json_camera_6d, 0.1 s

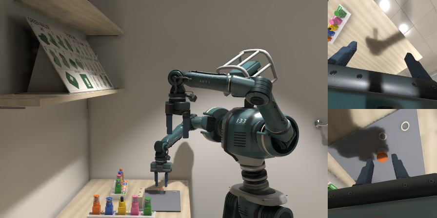R -14 412 2081, 0 100 8, 98 2 -21, 41. L 51 92 1445, 0 100 7, 48 7 -88, 110. Base. Camera 1485, 0 -100 -7
{"right": {"position": [-0.014, 0.412, 2.081], "rotation": [0.212, -0.082, 0.974, 0.977, 0.016, -0.211], "gripper": 0.041}, "left": {"position": [0.051, 0.092, 1.445], "rotation": [0.879, -0.033, 0.475, 0.477, 0.065, -0.877], "gripper": 0.110}, "base": [0.000, 0.000, 0.000]}

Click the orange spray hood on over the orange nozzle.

{"right": {"position": [-0.014, 0.417, 2.082], "rotation": [0.212, -0.082, 0.974, 0.977, 0.016, -0.212], "gripper": 0.041}, "left": {"position": [0.051, 0.092, 1.445], "rotation": [0.879, -0.033, 0.475, 0.477, 0.065, -0.877], "gripper": 0.110}, "base": [0.000, 0.000, 0.000]}
